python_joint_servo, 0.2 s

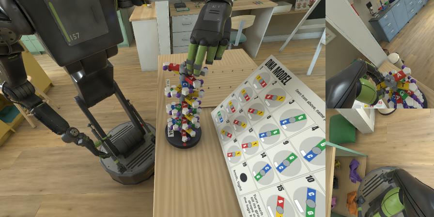R joints -34 18 -16 76 68 -20 40, 121 -144 545, 10 87 -48, 43 -47 -77, 96, tips 15 -12 123, 21 106 124, 4 106 125, -13 107 122, -28 104 102. L joints 87 39 -73 89 103 -69 -15, 518 91 1102, -6 -8 -99, -42 90 -5, 11, tips 14 -34 123, 24 -60 125, 6 -60 125, -10 -43 56, -22 -42 51. Torso joints 460. Base. Camera 713 -194 1307, -54 45 -71, 69 71 -8
right.servo_j([-0.601, 0.308, -0.275, 1.319, 1.191, -0.351, 0.690])
right.gripper.move(0.096)
right.move_thumb(0.015, -0.012, 0.123)
right.move_index(0.021, 0.106, 0.124)
right.move_middle(0.004, 0.106, 0.125)
right.move_ring(-0.013, 0.107, 0.122)
right.move_little(-0.028, 0.104, 0.102)
left.servo_j([1.526, 0.689, -1.269, 1.549, 1.799, -1.196, -0.269])
left.gripper.move(0.011)
left.move_thumb(0.014, -0.034, 0.123)
left.move_index(0.024, -0.060, 0.125)
left.move_middle(0.006, -0.060, 0.125)
left.move_ring(-0.010, -0.043, 0.056)
left.move_little(-0.022, -0.042, 0.051)
torso.move(0.460)
base.move(0.000, 0.000, 0.000)

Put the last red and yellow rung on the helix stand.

right.servo_j([-0.601, 0.308, -0.275, 1.319, 1.189, -0.351, 0.692])
left.servo_j([1.522, 0.701, -1.277, 1.573, 1.775, -1.176, -0.225])
left.gripper.move(0.000)
left.move_thumb(0.016, -0.051, 0.117)
left.move_index(0.023, -0.050, 0.122)
left.move_middle(0.006, -0.051, 0.121)
left.move_ring(-0.011, -0.043, 0.056)
